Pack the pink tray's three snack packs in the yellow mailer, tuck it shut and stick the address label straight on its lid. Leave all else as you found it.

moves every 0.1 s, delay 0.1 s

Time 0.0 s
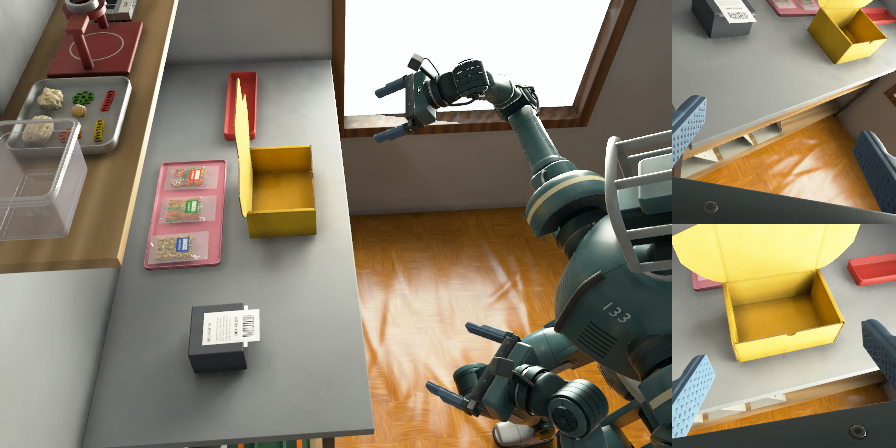C548 R521702505420557520506475597110e607716537 L543716367437547562560479577110e599748289

hold
R500497500e500497500 L500497500
R500490500e500490500 L500490500e500490500
R500482500e501481500 L500482500e500482500
R500476500e503473500 L500476500e499477500
R500474500e505470500 L500474500e498475500
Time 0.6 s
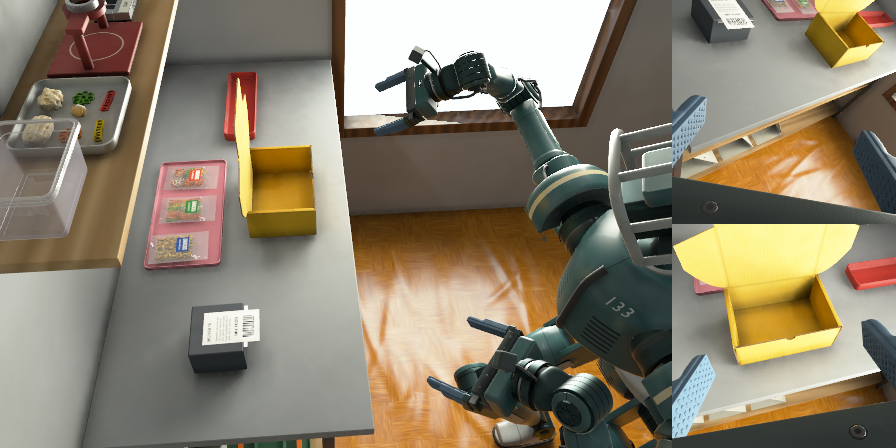C548 R521696505420557520506475597110e607711537 L543710367437546562560479577110e599744289

R500476500e504472500 L500476500e498477500
R500481500e499482500 L500482500e501481500
R500489500e492496501 L500489500e503488499
hold
hold
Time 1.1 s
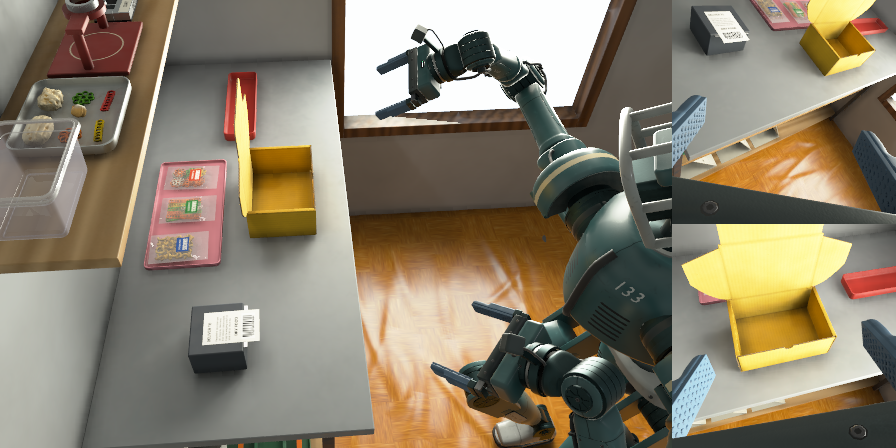C548 R521686505420557520506475597110e607700537 L543701367437547562560479577110e599733289

hold
R500500500
hold
L500500500 B501499500
B502497499
B503493499
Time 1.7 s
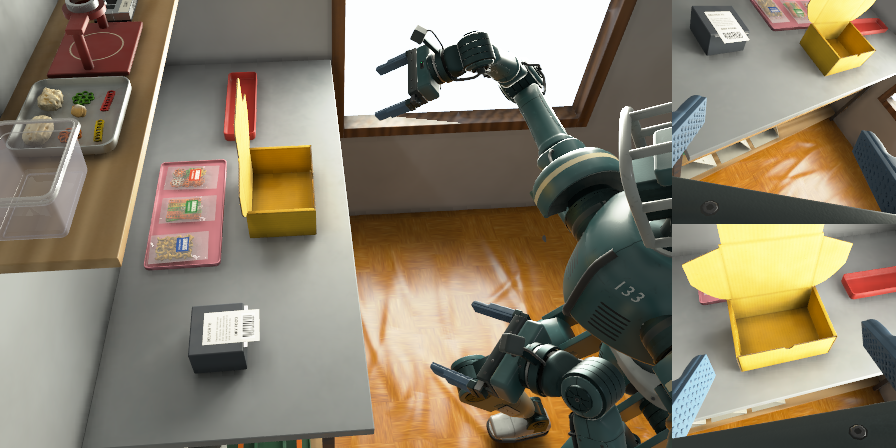C548 R521687505420557520506475597110e606701537 L543701367437546562560479577110e598733290

B505490498
R500500501 B508487497
B510484496
B511480496
B512477496
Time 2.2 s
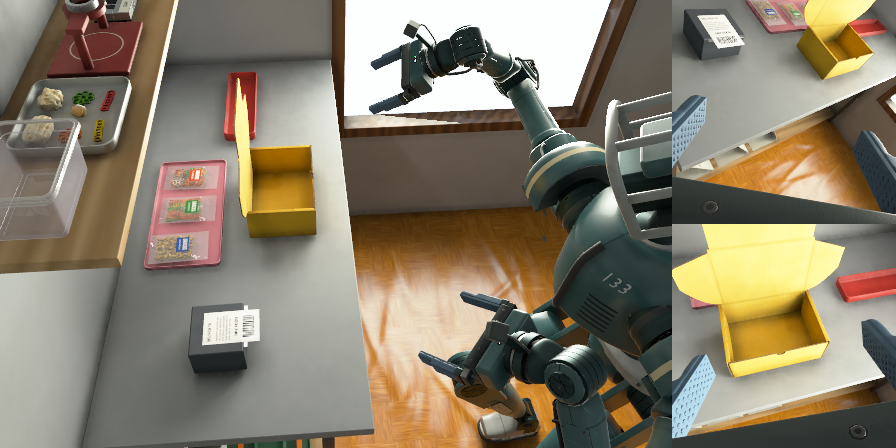C548 R518687511421557521507475597110e603701542 L538701372437546563561479577110e593733295

B514475495
B516473494
B517470494
B518468494
B519466493
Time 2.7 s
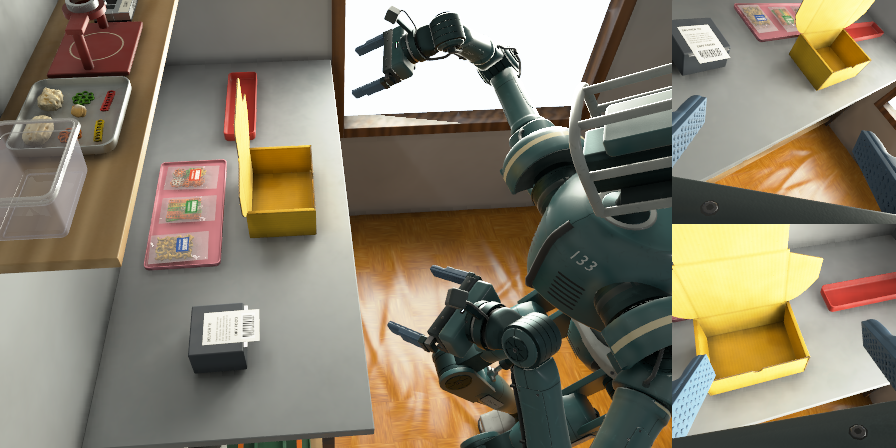C548 R509687525421557522509475596110e596701555 L527701387439546564562479575110e581733308

B519464492
B520463492
B521462492
B522461492
B522460492
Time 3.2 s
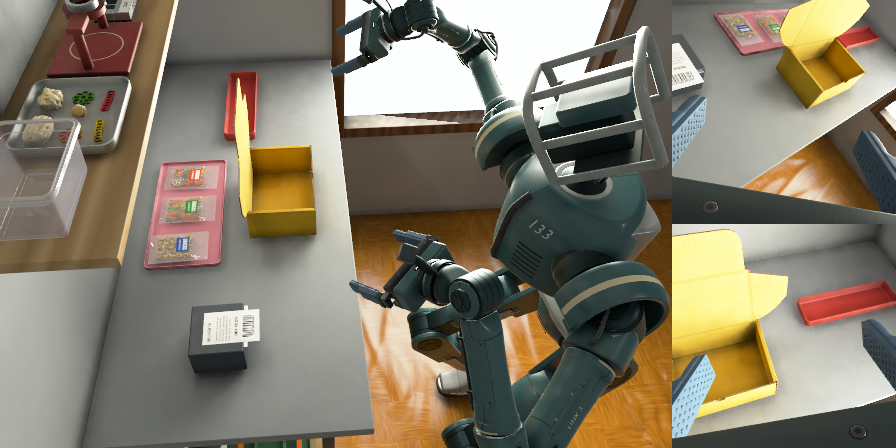C548 R499687546422557524512475596110e586701573 L513701407440546565564479574110e564733326

B523459492
B523460492
B522460492
B521461492
B521461492
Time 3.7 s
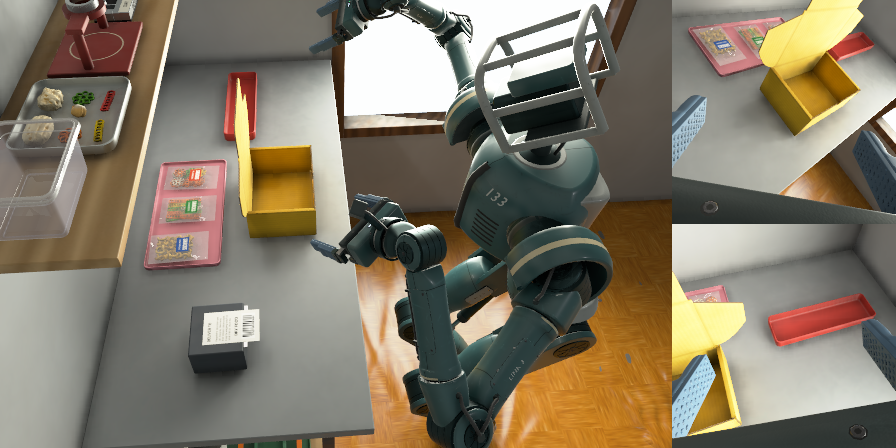C548 R487687569423557527514475596110e575701593 L496701429442547567566479572110e545733347

B521463492
B520464492
B519466493
B518467493
B517470494
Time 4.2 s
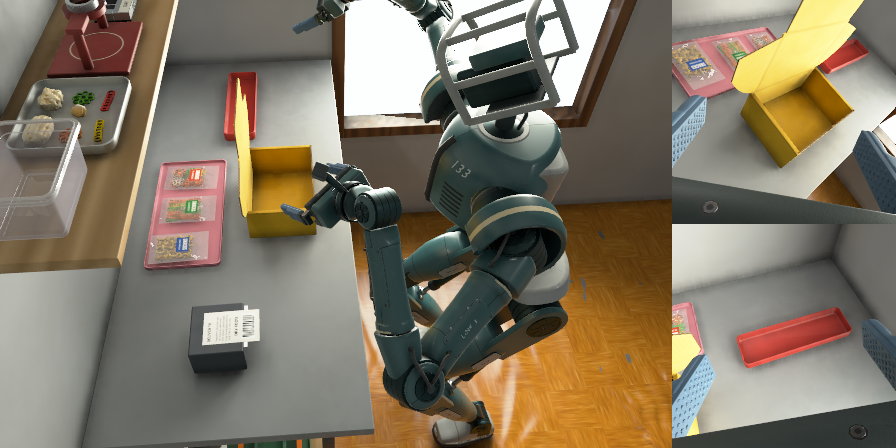C548 R477687591423557529517475595110e566701613 L483701451444547569568479570110e529733368

B516472494
B515474495
B513477495
B511480496
B509484497
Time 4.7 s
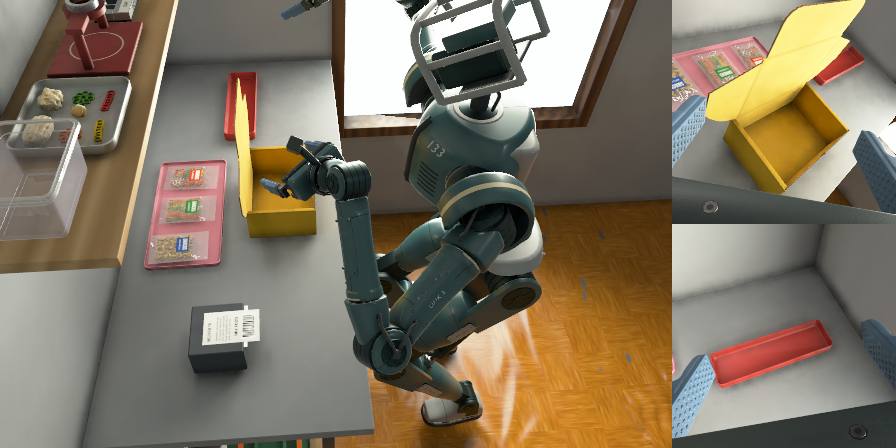C548 R470687608424557531519475595110e558701629 L472701468446547570570479568110e516733385

B507487497
B506489498
B504492499
hold
hold
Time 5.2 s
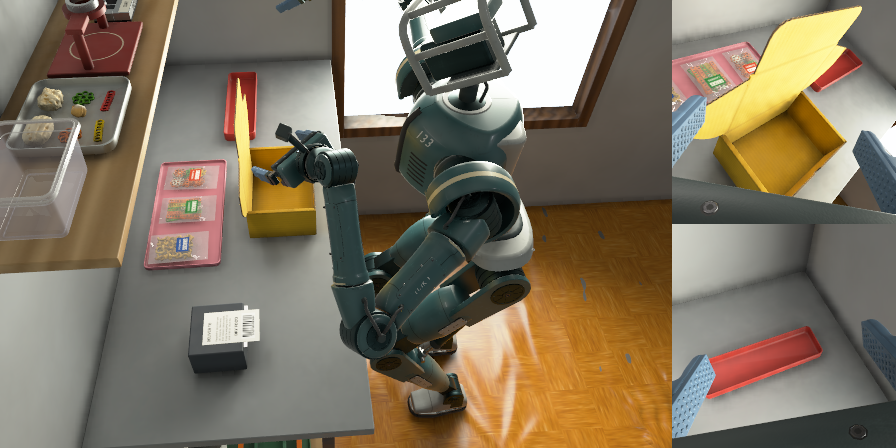C548 R467687615424557531520475595110e556701634 L468701475446547570570479568110e512733390

hold
R499503498499497500487e498507501 L500505502499498498460
R497506495499493500500e499511502 L499512504497495496460
R495509490498488500500e517497500 L499520506495492493460
R494512487497485500500e530486498 L500526507493489491460
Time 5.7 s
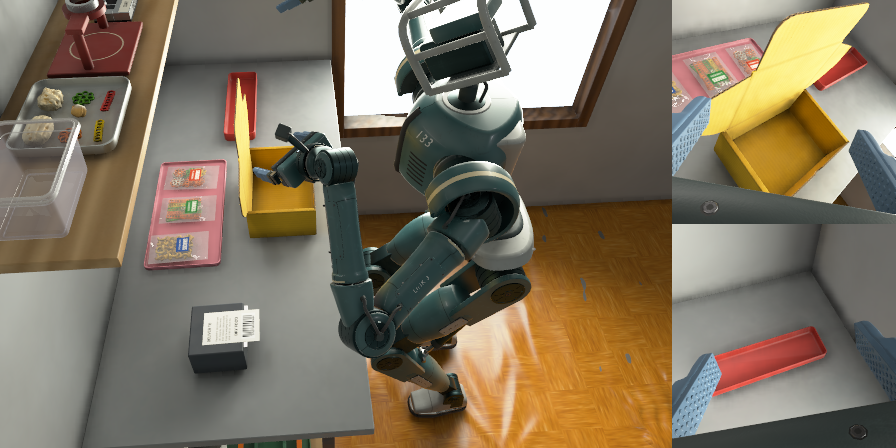C548 R466688613423558527516476596097e556703634 L468703475445549568567478570099e512732390

R495514487496484500500e530490498 L500529508492487490460
R494516487496483500500 L500530509492487490461
R494515486496482500500 L500530509492487490500
R494515485496482500500 L500530508492487489500
R495515486495482501500 L500530508492487489500
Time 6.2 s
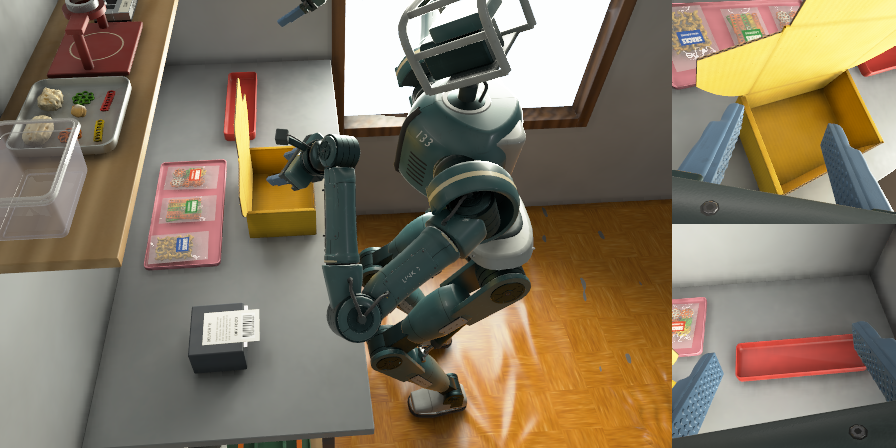C548 R463695606419559499486482597097e568699633 L468718480443567547546479586054e505729397

R495515486495482501500 L501531509492487489500e486493517
R495514486496482500500 L502530509492487490500e487485514
R495514486497482500500 L502529509492487490500e487480514
R496515486496482500500 L501530508492487489500e488478514
R496514486496483501500 L502529509492488489500e488479517
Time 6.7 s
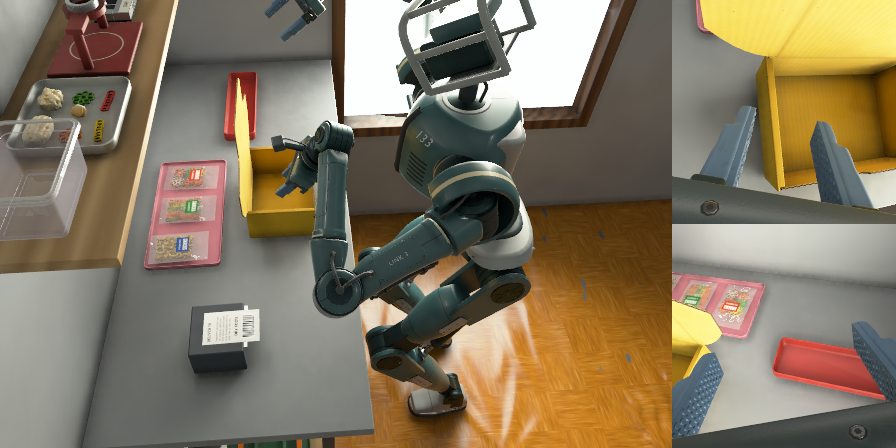C548 R460703599424557468455490589097e569702633 L469735484449583522519486597042e498724406

R496514486496483501500 L503528508493488490500e489484519
R496515486496482500500e486506502 L502527508493488491500e490487518
R497515487496482500500e485504501 L502521506494491492500e493489516
R497514487496482500500 L502514504496494494500e495493512
R498515487497482500500 L501508502498497497500e498498505
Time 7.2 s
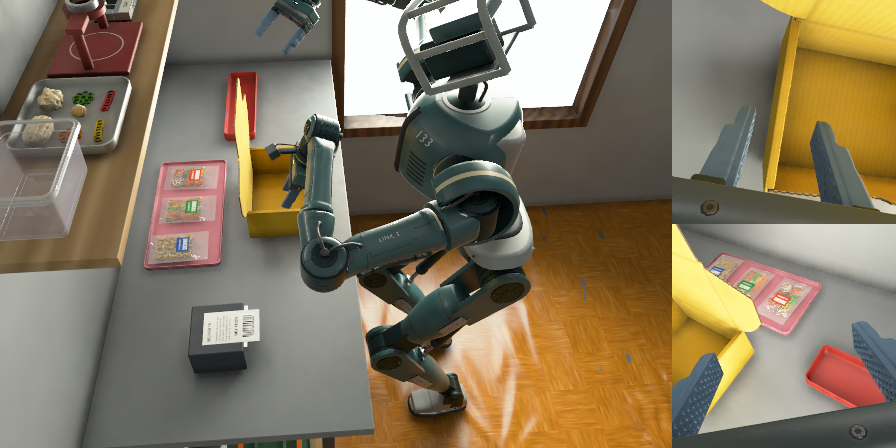C548 R458711591438552441429495570097e563705634 L469749488462592500497498600042e493715415

R497514487497482500500e479507500
R498514487496483500500
R498514489496484500500
R498510492497488500500
R499507494499491500500
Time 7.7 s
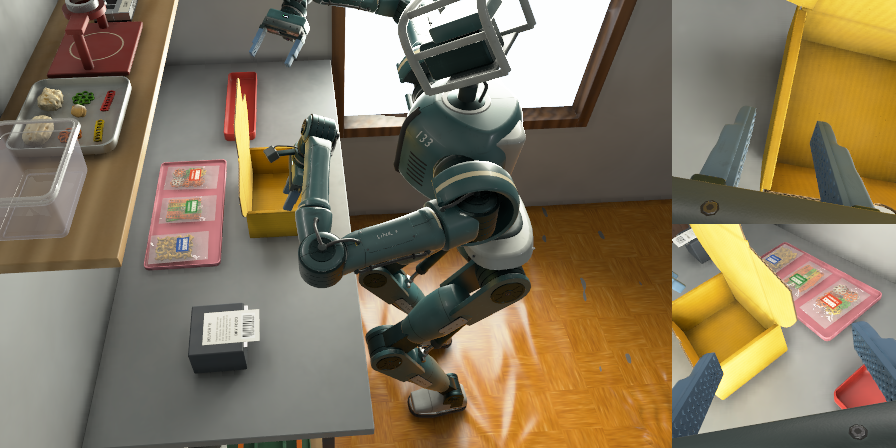C548 R457718585461547421410499544097e552709634 L470751489464593497494500600042e492715417

R500504496
hold
R500500500500500500500
hold
hold
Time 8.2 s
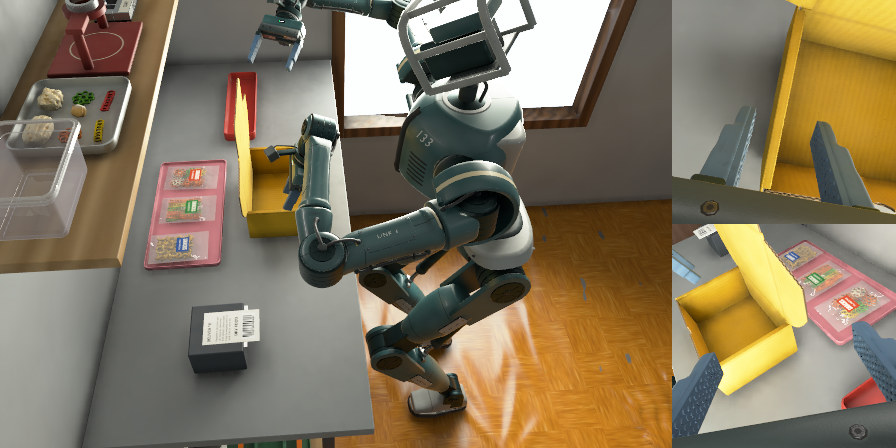C548 R457720583467546418407500537097e548710634 L470751489464593498494500600042e492715417

hold
hold
L499507500500499500500e501495496
Re501500500 L498515499e501492495
L497523499e501500496
Re500505500 L496528499e501511497
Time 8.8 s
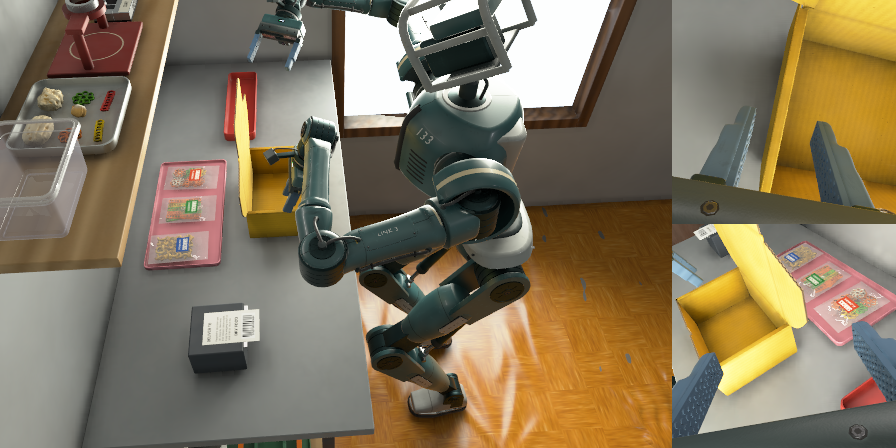C548 R457721583467546418407500537097e548711634 L469755488464593497493500600042e492714416

L495524500
L497518499
L499511500
hold
L500500500
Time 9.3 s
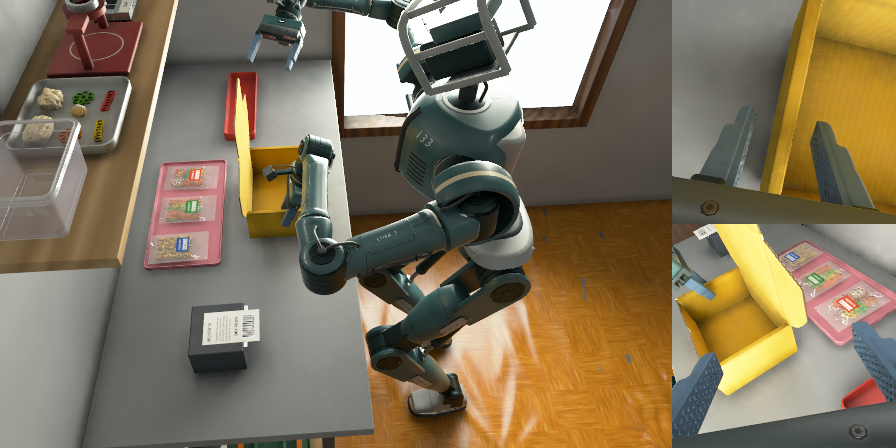C548 R457720583467546418407500537097e548710634 L467765488464593497493500600042e493718415

L500500500500500500496
hold
L500500500500500500496
L500500500500500500496
L500500500500500500496
